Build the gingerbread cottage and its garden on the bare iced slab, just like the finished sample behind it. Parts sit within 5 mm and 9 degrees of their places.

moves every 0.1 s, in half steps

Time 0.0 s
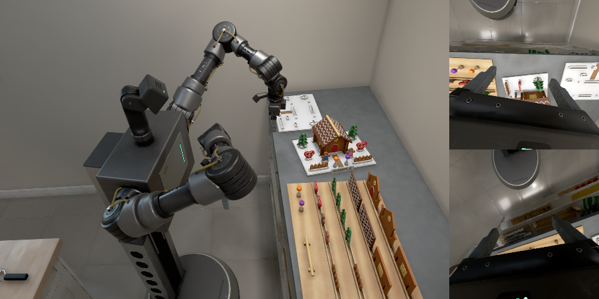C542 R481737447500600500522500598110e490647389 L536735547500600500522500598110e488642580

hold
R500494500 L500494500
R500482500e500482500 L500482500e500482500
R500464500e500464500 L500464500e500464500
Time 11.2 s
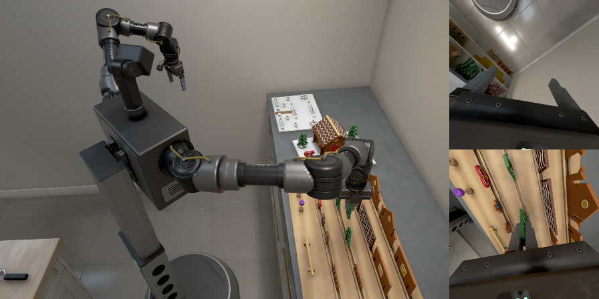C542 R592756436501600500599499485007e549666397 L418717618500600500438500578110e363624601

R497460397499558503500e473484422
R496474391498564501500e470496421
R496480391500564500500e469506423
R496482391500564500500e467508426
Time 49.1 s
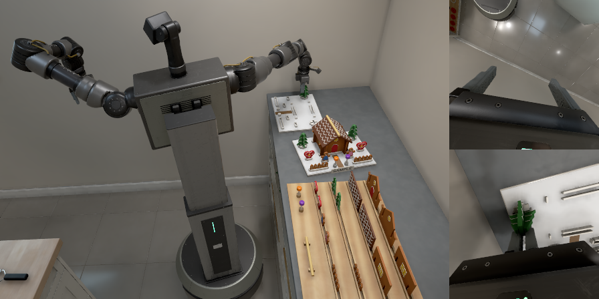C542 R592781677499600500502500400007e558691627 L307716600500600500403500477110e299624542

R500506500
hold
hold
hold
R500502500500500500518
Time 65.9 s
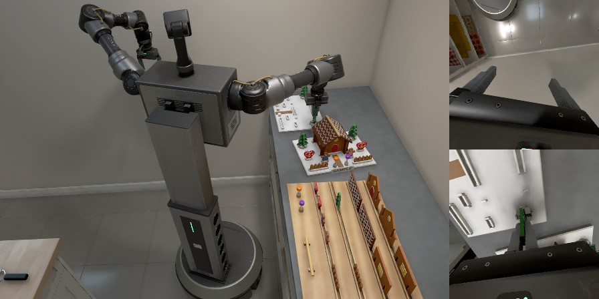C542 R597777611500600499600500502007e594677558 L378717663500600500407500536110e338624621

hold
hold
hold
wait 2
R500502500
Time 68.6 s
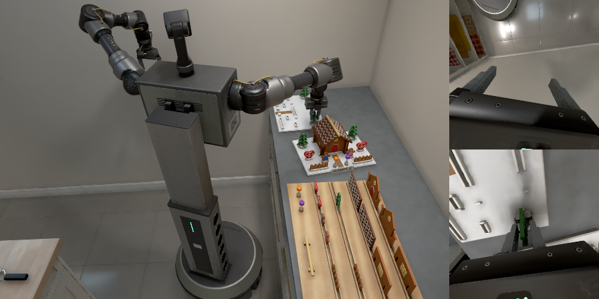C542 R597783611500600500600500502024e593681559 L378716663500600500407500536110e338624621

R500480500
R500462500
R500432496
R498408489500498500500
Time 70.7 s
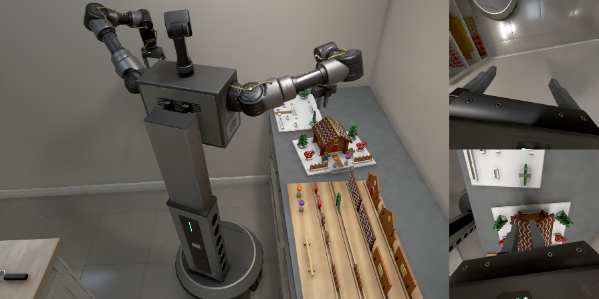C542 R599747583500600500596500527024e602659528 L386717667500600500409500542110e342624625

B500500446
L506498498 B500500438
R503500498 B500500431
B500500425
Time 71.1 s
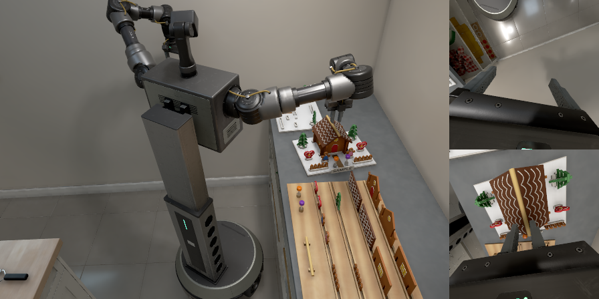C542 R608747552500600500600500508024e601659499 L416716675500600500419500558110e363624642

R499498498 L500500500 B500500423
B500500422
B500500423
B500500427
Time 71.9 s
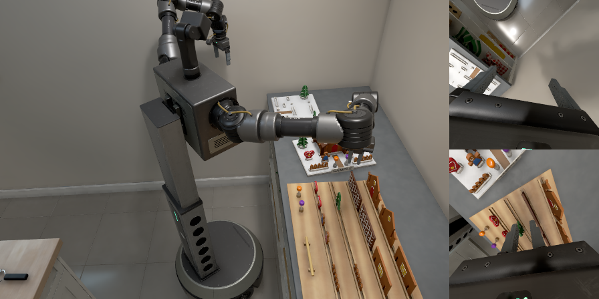C542 R608747485500600500595500469024e580659438 L479716673500600500448500585110e419624664

R499500503 L497500502 B500500472
B500500485
R499498506 L495500503
R499498506
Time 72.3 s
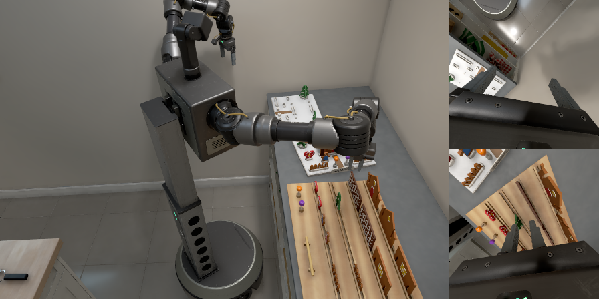C542 R607747479500600500594500465024e575659431 L485716672500600500451500587110e427624665

hold
R500500500
L501500497
hold
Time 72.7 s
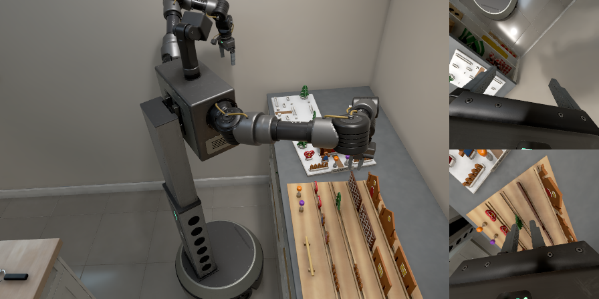C542 R607747479500600500594500465024e575659431 L484716673500600500451500587110e426624665

hold
hold
hold
R489510490500496500500
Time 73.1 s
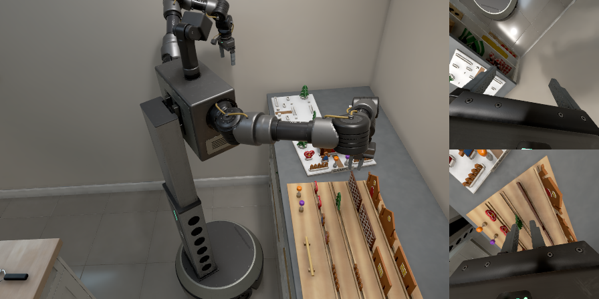C542 R607747479500600500594500465024e576659431 L484716672500600500451500587110e426624665

R478524476500488500500
R462542456500474500500
R450556444500464500500
R446566442500462500500
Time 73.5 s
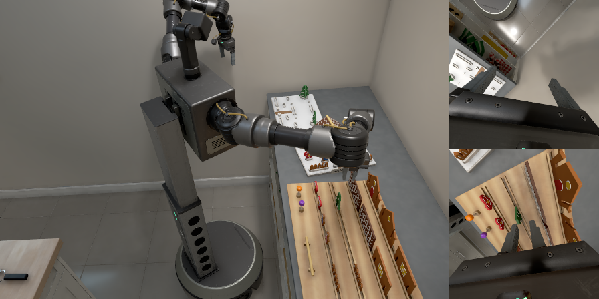C542 R599756471500600500599500484024e572663424 L484716672500600500451500587110e426624665

R449570447500466500500
R467562467500478500500
R485550484
R496528498
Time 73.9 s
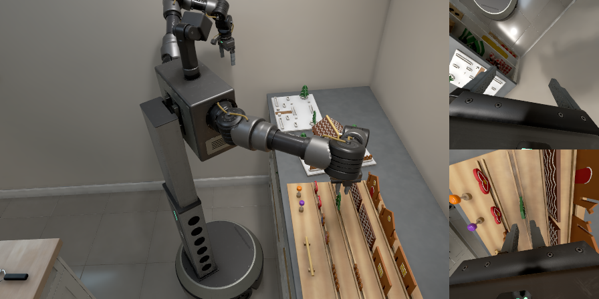C542 R593768465500600499600500497024e569670417 L484716672500600500451500587110e426624665

hold
hold
hold
R499500498
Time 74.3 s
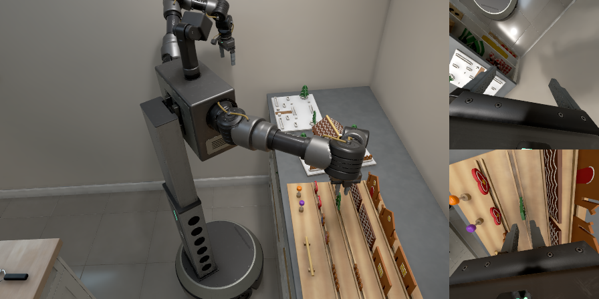C542 R593768465500600499600500496024e569670418 L484716672500600500451500587110e426624665

hold
hold
hold
R500500500
hold
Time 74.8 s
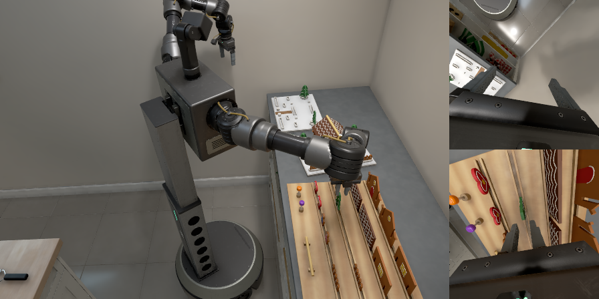C542 R593768465500600499600500496024e569670417 L484716672500600500451500587110e426624665

hold
R499516498
R501536497502500499500
R501556497
R500562500
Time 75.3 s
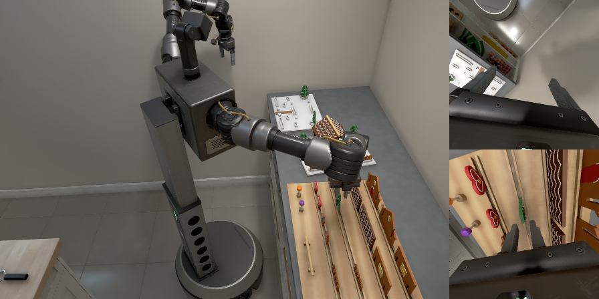C542 R593774464500600500600500496024e569673418 L484716672500600500451500587110e426624665

R500556500
R500540500
R500522500
hold
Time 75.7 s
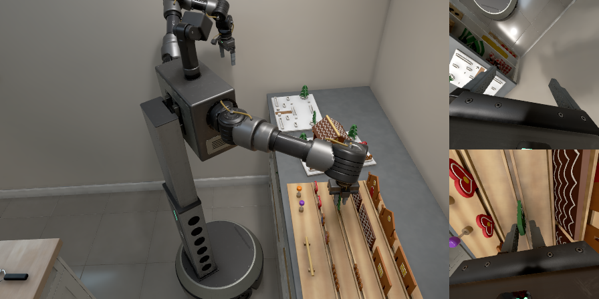C542 R593783464500600500600500496024e571677420 L484716672500600500451500587110e426624665

hold
R500498500500500500493
hold
R500500500
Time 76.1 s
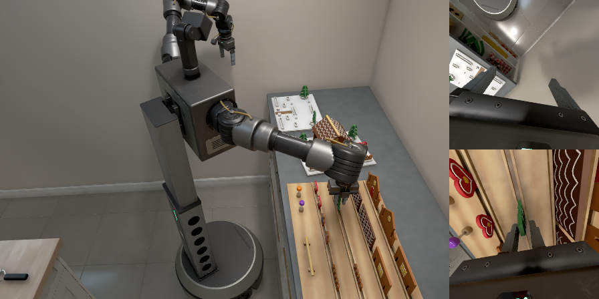C542 R593783464500600500600500496017e571677420 L484716672500600500451500587110e426624665

R500500500500500500493
hold
R500500500500500500497
hold
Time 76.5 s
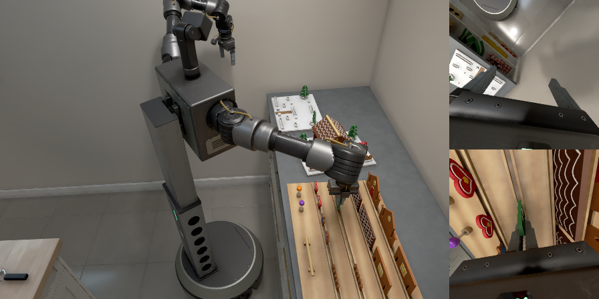C542 R593783464500600500600500496007e571677420 L484716672500600500451500587110e426624665

R500500500500500500497
hold
hold
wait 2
R500482500
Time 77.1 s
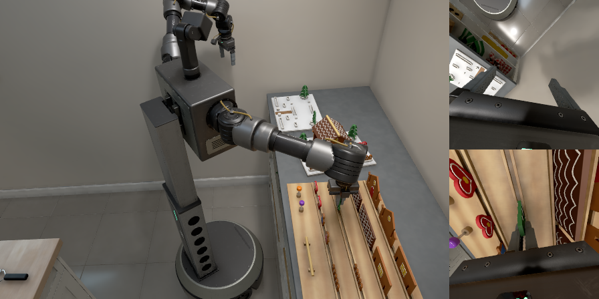C542 R593783464500600500600500496007e571677421 L484716672500600500451500587110e426624665

R499462503500502500500
R503436512500506500500
R507420526500512500500
R518412553500530500500
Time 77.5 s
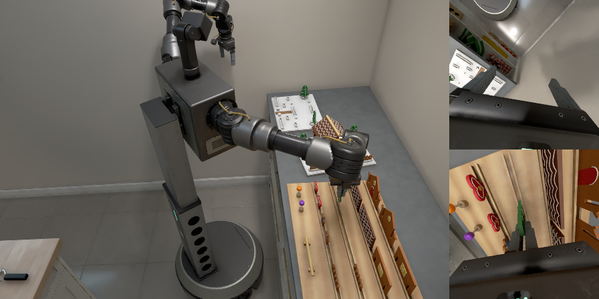C542 R594772467500600500600500492007e570673419 L484716672500600500451500587110e426624665

R524418573500550500500
R527422585500562500500
R527428582498568501500
R526428581498570501500e530450576
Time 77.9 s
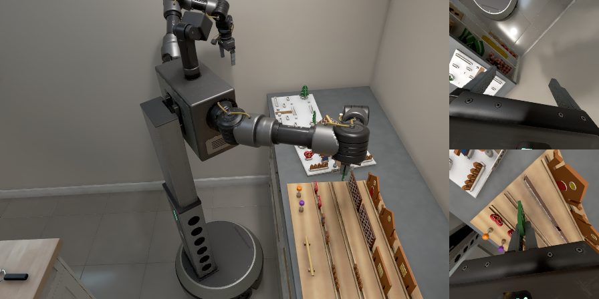C542 R599756482501600500589500455007e576666430 L484717672500600500451500587110e426624665

R525430579500568500500e523432576
R524428577500562500500e518432579
R523432576500554500500e514446572
R519446559500538500500e508458559
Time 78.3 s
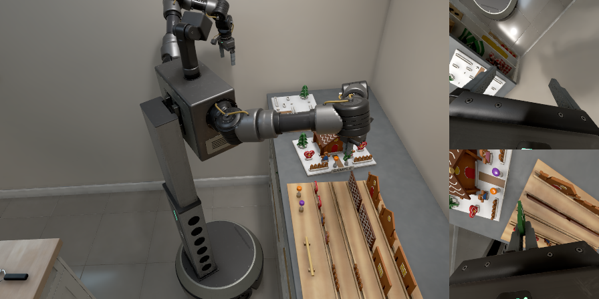C542 R604741499500600500559500420007e580654445 L484716672500600500451500587110e426624665

R514464541500524500500e501462542
R508482519e499476520
Re499490506
hold
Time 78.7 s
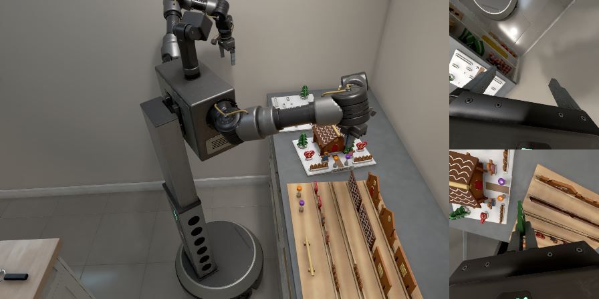C542 R605738503500600500554500416007e580649451 L484716672500600500451500587110e426624665

hold
R500500500
B500500504
B500500515
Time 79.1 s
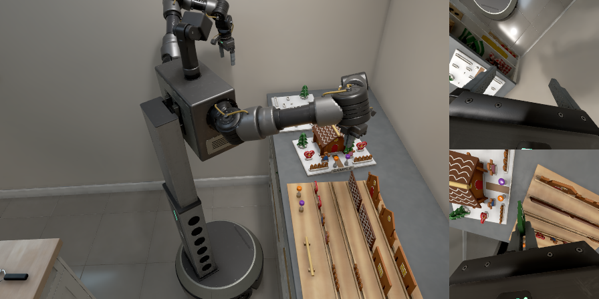C542 R605738503500600500554500416007e580649451 L484716672500600500451500587110e426624665

B500500532
R498498504 L497500502 B500500547
L493500504 B500500560
R497498507 L493502504 B500500567
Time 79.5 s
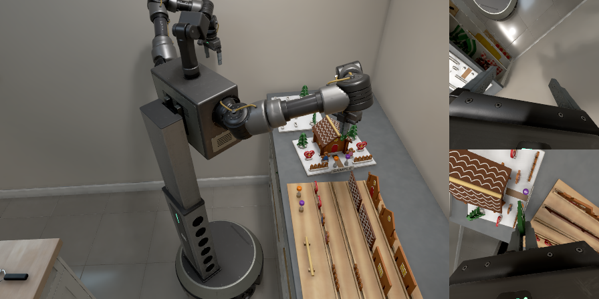C542 R606738528500600500566500425007e588649469 L460716677500600500438500579110e408624662

B500500571
L497500499 B500500570
R501500497 B500500566
B500500554
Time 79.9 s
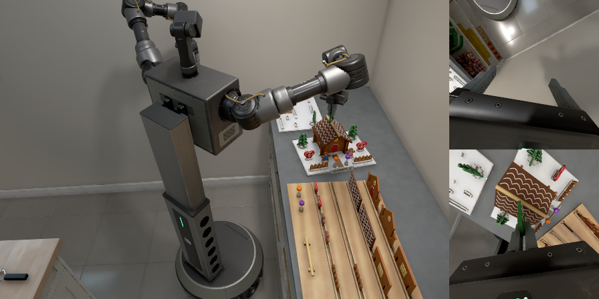C542 R601738561500600500580499440007e595649500 L428717677500600500424500565110e379624651

L503498498 B500500542
R502500496 B500500527
B500500511
R504500495 L506498498
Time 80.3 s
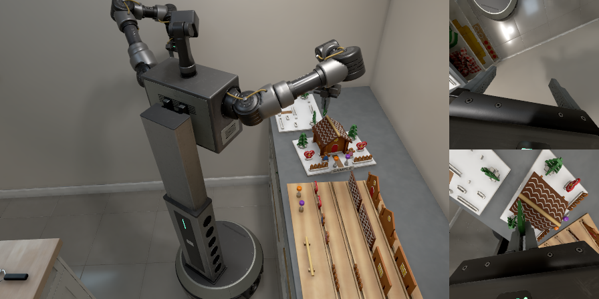C542 R597737571500600499584499445007e596649513 L417717676500600500420500560110e368624645

R504502495
hold
hold
R497498502500502500500
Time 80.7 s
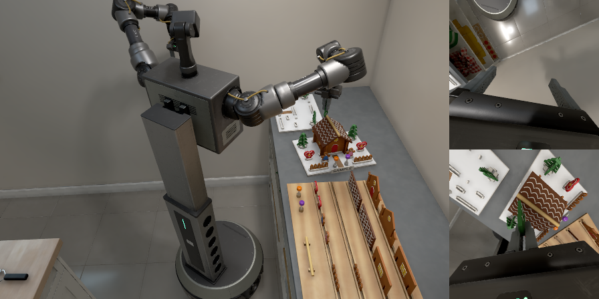C542 R598738570500600500583500445007e596649512 L418716676500600500420500560110e368624645

R498498501
hold
hold
R500504514500506500500
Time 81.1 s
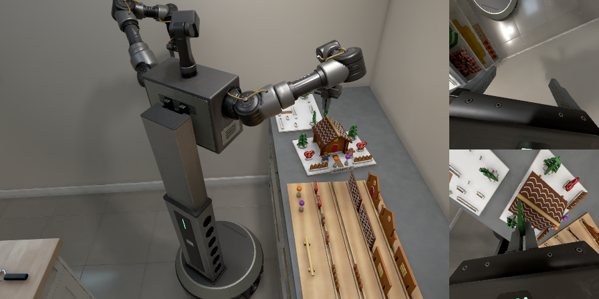C542 R598738570500600500583500444007e596649512 L418716676500600500420500560110e368624645

R496506534500516500500
R492510558500532500500
R490512576500546500500
R490514583500556500500
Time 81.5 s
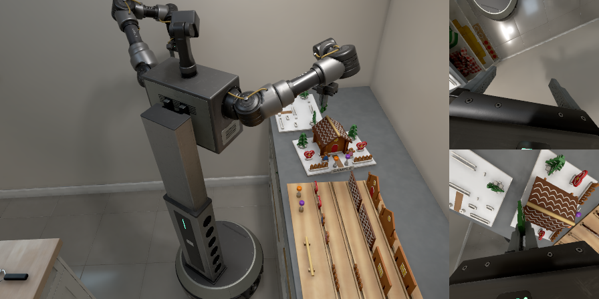C542 R597740582500600499567500426007e594651522 L418716676500600500420500560110e368624645

R491514582502562499500
R492514579502566499500
R491516578502566499500e466516579
R490520580500564500500e456512586
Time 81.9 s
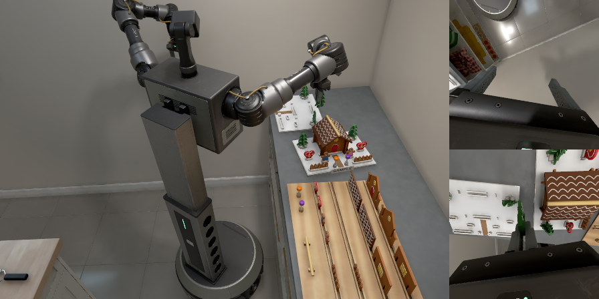C542 R595743598500600500528500404007e588655538 L418716676500600500420500560110e368624645

R491526582501558497500
R491542568501542497500
R494556549502524499500
R499556524
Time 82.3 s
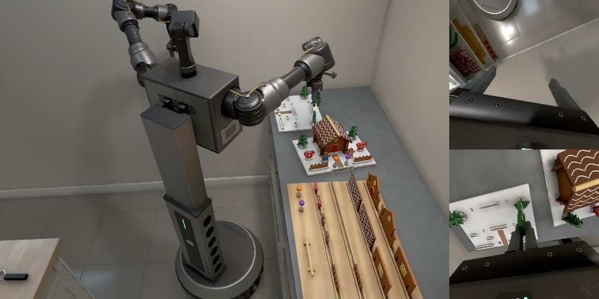C542 R593752611500600500502500400007e580662553 L418717676500600500420500560110e368624645

R501544509
R502524499
hold
hold
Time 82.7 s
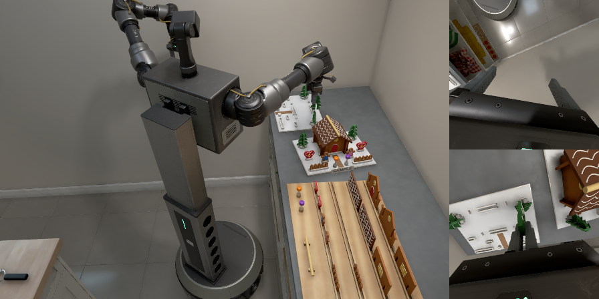C542 R593756611500600500502500400007e580666554 L418716675500600500420500560110e368624645

R498500501
hold
R500506500
R499516498
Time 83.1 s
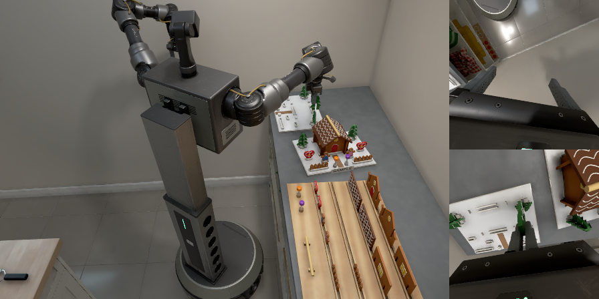C542 R593757611500600500502500400007e580666554 L418716676500600500420500560110e368624645

R499532498
R498546501
R499550503
R500548500
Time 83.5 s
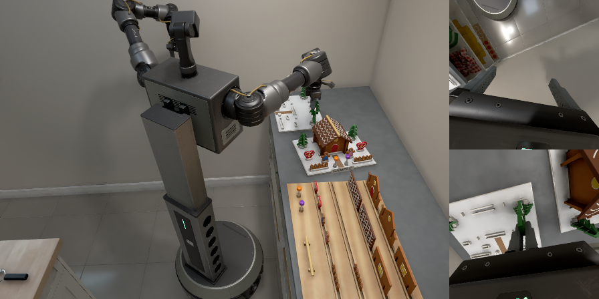C542 R593766611500600500502500400007e579672556 L418716676500600500420500560110e368624645

R502532499
R501516497
hold
hold
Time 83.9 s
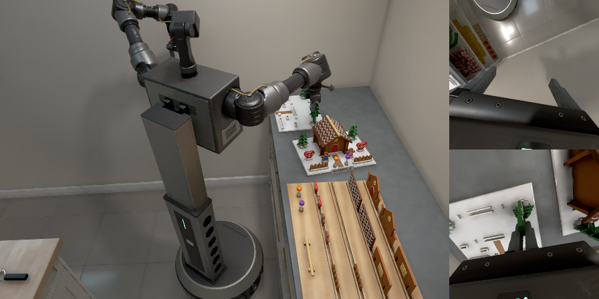C542 R593769611500600500502500400007e579675556 L418716676500600500420500560110e368624645

hold
R500500500
hold
R500500500
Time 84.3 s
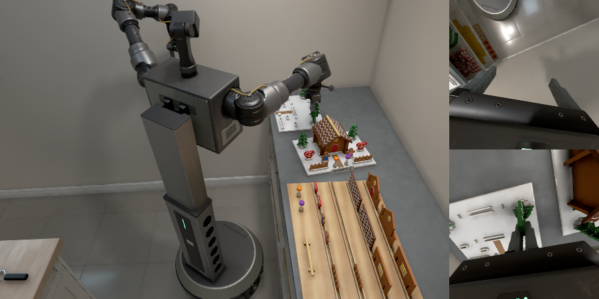C542 R593769611500600500502500400007e579675556 L418716676500600500420500560110e368624645

hold
R500500500498500501500
hold
hold
hold
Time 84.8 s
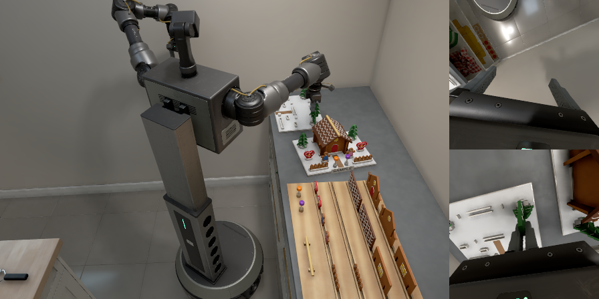C542 R593769611500600500502500400007e578675557 L418716676500600500420500560110e368624645

hold
R500498500
hold
R500502500
R499508498
R499510498
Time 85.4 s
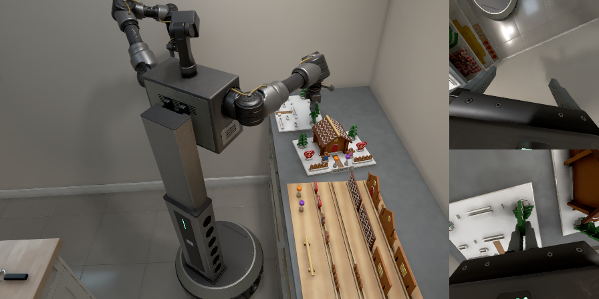C542 R593770611500600499502499400007e578675557 L418716676500600500420500560110e368624645

R500510500
R500510500
R500512500502500499500
R500514500
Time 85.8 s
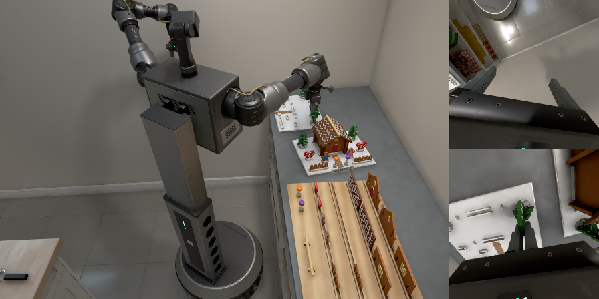C542 R593771611501600500502500400007e578676557 L418716676500600500420500560110e368624645

R500516500
R502500499
hold
hold
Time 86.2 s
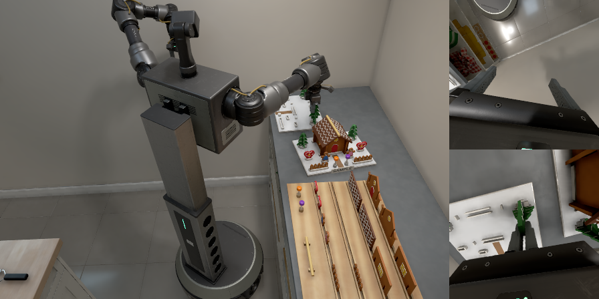C542 R593771611501600500502500400007e578676557 L418716676500600500420500560110e368624645

R500500500
hold
hold
hold
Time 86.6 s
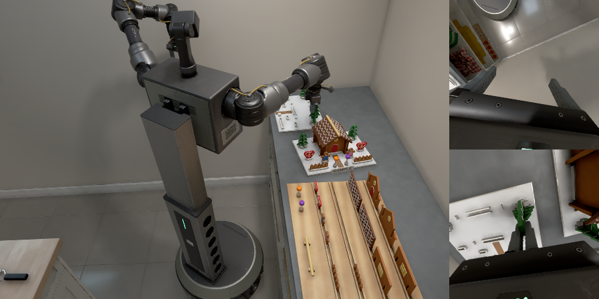C542 R593771611500600500502500400007e578676557 L418716676500600500420500560110e368624645

hold
hold
R502502499
R502504499
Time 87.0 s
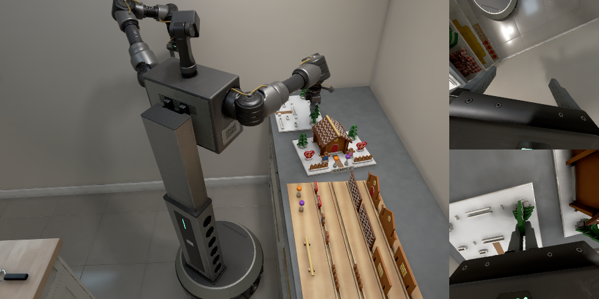C542 R593771611500600500502500400007e578676557 L418716676500600500420500560110e368624645

R502506499
R501510502
R501512502
R500512500
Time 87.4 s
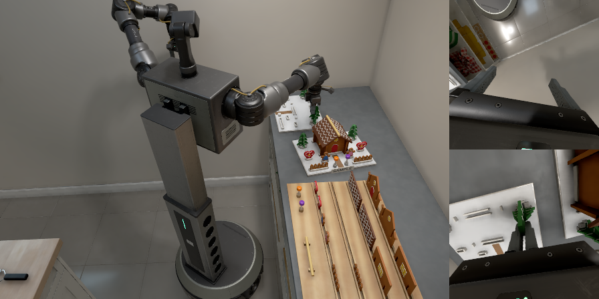C542 R593773611500600500502500400007e578678557 L418716676500600500420500560110e368624645

R499510498
R499510498
R500510500
R500510500
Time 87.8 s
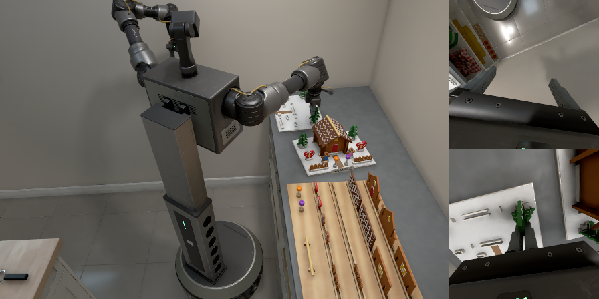C542 R593776611500600500502500400007e577679557 L418716676500600500420500560110e368624645

R500510500
R502512499
R502512499
R502512499
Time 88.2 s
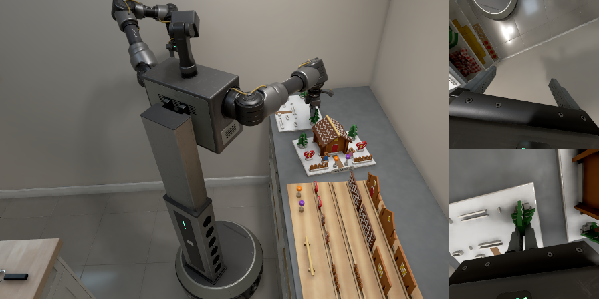C542 R593778611500600500502500400007e577681558 L418716676500600500420500560110e368624645

R502512499
R502512499
R503512501
R503514501
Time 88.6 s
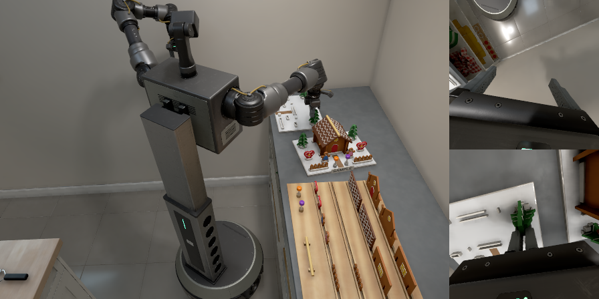C542 R593779611500600500502500400007e576682558 L418716675500600500420500560110e368624645

R503500501
hold
hold
hold
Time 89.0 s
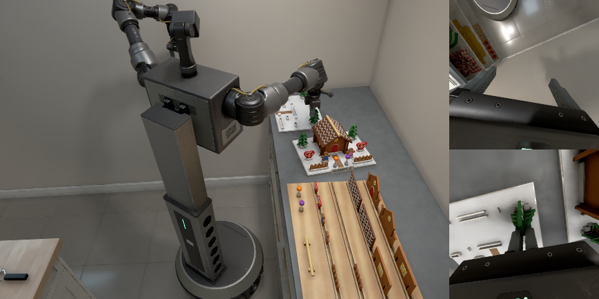C542 R593779611500600500502500400006e576682558 L418716676500600500420500560110e368624645

hold
hold
hold
R503496501
